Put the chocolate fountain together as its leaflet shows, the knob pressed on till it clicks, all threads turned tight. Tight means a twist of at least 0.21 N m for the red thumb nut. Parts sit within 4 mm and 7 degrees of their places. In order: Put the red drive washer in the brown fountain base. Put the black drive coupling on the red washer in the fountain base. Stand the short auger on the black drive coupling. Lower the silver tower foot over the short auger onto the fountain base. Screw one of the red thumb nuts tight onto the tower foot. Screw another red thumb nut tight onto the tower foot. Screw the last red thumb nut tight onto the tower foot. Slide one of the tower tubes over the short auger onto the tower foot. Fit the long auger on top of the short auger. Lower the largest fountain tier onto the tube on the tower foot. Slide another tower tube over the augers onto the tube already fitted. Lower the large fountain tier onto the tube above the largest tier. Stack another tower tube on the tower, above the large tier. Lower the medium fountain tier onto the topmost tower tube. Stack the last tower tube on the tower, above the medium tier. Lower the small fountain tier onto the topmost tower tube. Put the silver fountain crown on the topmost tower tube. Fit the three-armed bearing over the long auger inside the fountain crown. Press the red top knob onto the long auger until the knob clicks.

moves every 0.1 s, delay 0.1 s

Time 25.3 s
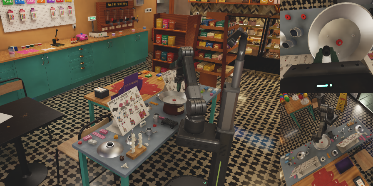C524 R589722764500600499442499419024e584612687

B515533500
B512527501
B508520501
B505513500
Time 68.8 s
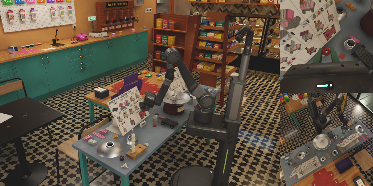C524 R512734690483579559596500528027e562605656

B480448500
B483454500
B486461500
B488469501
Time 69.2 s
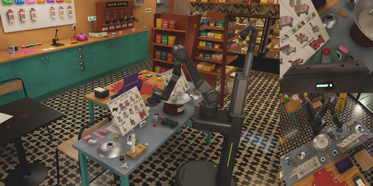C524 R527734709483579559596500528027e576605673

B491477500
B495486500
B498494500
hold
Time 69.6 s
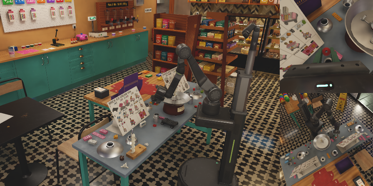C524 R532734717483579559596500528027e580605679

hold
hold
hold
R505496502500499500500
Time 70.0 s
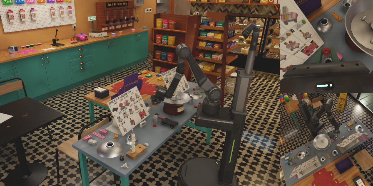C524 R532734716483579559596500528027e580605679

R511491504500498500500
R520484507500497501500
R528478511501495500500
R537475516501495500500
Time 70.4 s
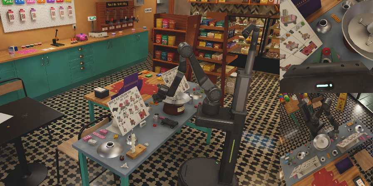C524 R537730718481579559595500531027e586602681

R545477519500496500500
R550486523500498500500
R551496526
R549508528500503500500
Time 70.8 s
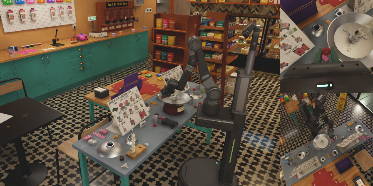C524 R558721727477578558593500536027e606591691

R546517528500506500500
R537523523499506499500
R527523517499505499500
R515520509
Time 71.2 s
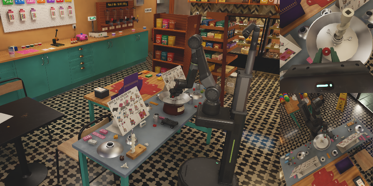C524 R575727737481579559595500530027e605593703

R505514502500501500500
R500507499
hold
hold
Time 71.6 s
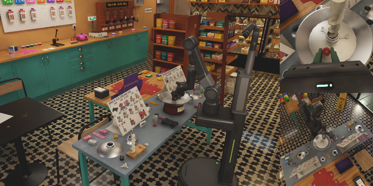C524 R579734740483579559596500527027e599598711

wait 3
R500500499
hold
R500500499
hold
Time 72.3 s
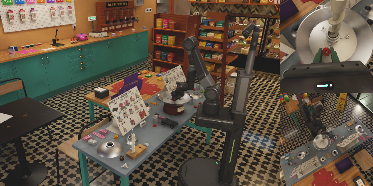C524 R578734739483579559596500527027e599598711

hold
R500503500
R500507500
R500509500
R501510500
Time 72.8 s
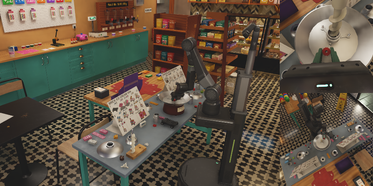C524 R578737739483579559596500527027e596600713

R501510499500500501500
R500509499
R500505500
hold
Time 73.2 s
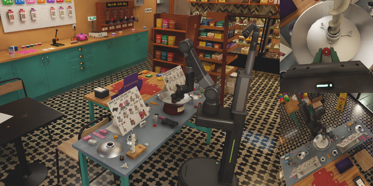C524 R579740739483579559596500527027e592604717

hold
R500501501500511500500
R501501501500523500500
R501500501500528500500
R501500501500529500500
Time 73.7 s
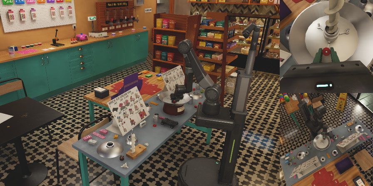C524 R579740739497579562600500505027e587604706

R501500501500528500500
R501500500500526501500
R501501500500516501500
hold
